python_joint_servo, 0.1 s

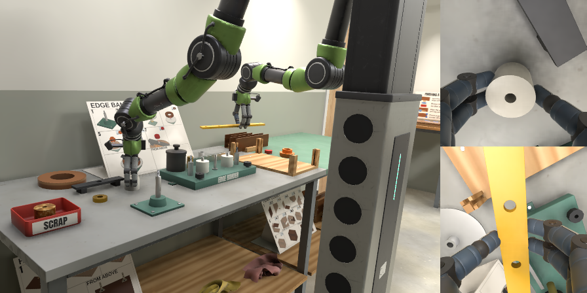R joints 10 3 94 -9 -57 -166, 540 -320 181, 0 0 -100, -93 37 0, 23, tips 0 -21 144, 12 20 146, -12 20 146. L joints 6 13 54 41 -45 110, 558 218 32, 0 0 -100, 76 -65 0, 36, tips 0 26 144, 12 -28 146, -12 -28 146. Torso joints 837. Base. Camera -390 882 380, 64 -74 -19, -75 -66 5
right.servo_j([0.182, 0.045, 1.636, -0.155, -0.997, -2.902])
right.gripper.move(0.023)
right.move_thumb(0.000, -0.021, 0.144)
right.move_index(0.012, 0.020, 0.146)
right.move_middle(-0.012, 0.020, 0.146)
left.servo_j([0.102, 0.229, 0.950, 0.712, -0.786, 1.922])
left.gripper.move(0.036)
left.move_thumb(0.000, 0.026, 0.144)
left.move_index(0.012, -0.028, 0.146)
left.move_middle(-0.012, -0.028, 0.146)
torso.move(0.837)
base.move(0.000, 0.000, 0.000)

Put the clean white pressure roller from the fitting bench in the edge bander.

right.servo_j([0.183, 0.044, 1.638, -0.153, -0.998, -2.903])
right.gripper.move(0.008)
right.move_thumb(0.000, 0.007, 0.132)
right.move_index(0.012, -0.005, 0.135)
right.move_middle(-0.012, -0.008, 0.132)
left.servo_j([0.104, 0.210, 1.009, 0.687, -0.818, 1.956])
left.gripper.move(0.022)
left.move_thumb(0.000, -0.004, 0.131)
left.move_index(0.012, 0.000, 0.136)
left.move_middle(-0.012, 0.000, 0.136)
